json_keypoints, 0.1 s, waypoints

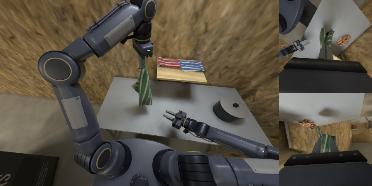R 363 -137 174, 49 80 -34, -85 52 0, 27. L 448 55 500, 0 0 -100, 85 53 0, 2. Base. Head 8 52. Camera 47 9 790, 61 9 -79, 14 -99 0
{"right": {"points": [303.7, -232.9, 214.8, 383.3, -149.3, 174.3, 342.9, -124.4, 174.3]}, "left": {"points": [448.2, 55.1, 619.8, 457.6, 61.0, 499.8, 438.6, 49.0, 499.8]}, "base": [0.0, 0.0, 0.000], "head": [0.140, 0.907]}

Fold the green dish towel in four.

{"right": {"points": [303.9, -232.9, 215.1, 383.3, -149.2, 174.4, 342.9, -124.4, 174.2]}, "left": {"points": [450.5, 56.0, 620.1, 457.3, 63.3, 500.1, 443.2, 48.8, 500.1]}, "base": [0.0, 0.8, 0.000], "head": [0.138, 0.907]}
